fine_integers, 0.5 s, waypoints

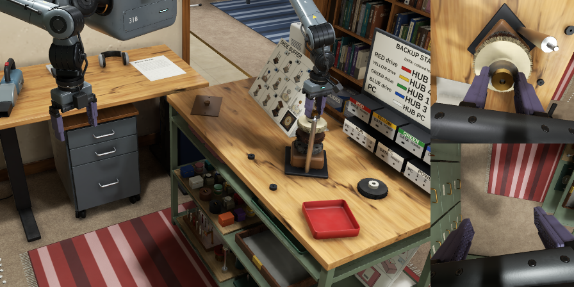R 300 -463 394, 0 0 -100, 0 100 0, 94. L 563 343 228, 0 0 -100, -39 -92 0, 40. Base. Camera 1325 -1101 1099, -54 64 -54, 75 66 3
29987,-46313,39437,12,-31413,1,9400,56295,34261,22806,-30783,6219,20,3974,0,0,0

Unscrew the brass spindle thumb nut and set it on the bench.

29967,-46297,39415,13,-31407,-12,9400,56275,34381,22766,-25507,18346,-33,0,2,-53,2
